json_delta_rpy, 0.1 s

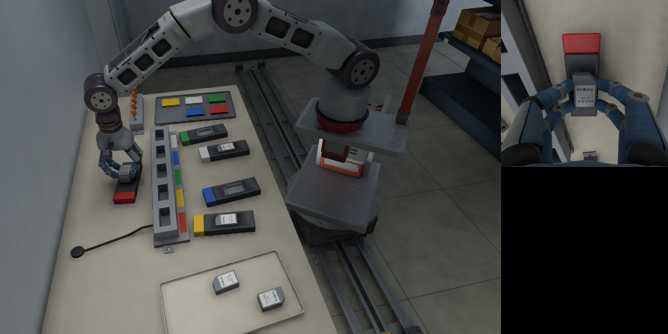R 787 -507 53, -1 0 -100, 50 -87 0, 30, tips 19 -21 146, 18 25 146, -18 24 146, -18 -22 146. Base. Camera 1335 142 744, -68 -31 -66, -42 91 0

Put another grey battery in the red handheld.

{"arm": {"position": {"x": -0.9, "y": 0.6, "z": -1.7}, "rotation": {"roll": 0.1, "pitch": -0.2, "yaw": 0.2}, "grip": 0.12}}
